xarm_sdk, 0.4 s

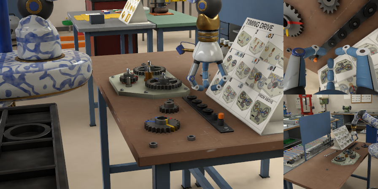R 540 -255 85, -1 1 -100, 96 27 -1, 26, tips 0 -21 133, 18 11 133, -18 10 132. Base. Camera 71 -1472 452, 21 94 -28, 97 -22 -3
arm.set_servo_cartesian([540.4, -255.4, 85.0, -179.7, -0.4, 105.5])
arm.set_gripper_position(153)
arm.move_thumb(0.0, -20.9, 132.7)
arm.move_index(18.3, 10.6, 132.7)
arm.move_middle(-17.7, 10.0, 132.1)
base.move(0.0, 0.0, 0.0)

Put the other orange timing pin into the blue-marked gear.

arm.set_servo_cartesian([546.3, -339.2, 71.8, -180.0, 0.0, 105.4])
arm.set_gripper_position(154)
arm.move_thumb(0.0, -20.9, 133.0)
arm.move_index(18.4, 10.7, 132.7)
arm.move_middle(-17.9, 10.2, 132.3)
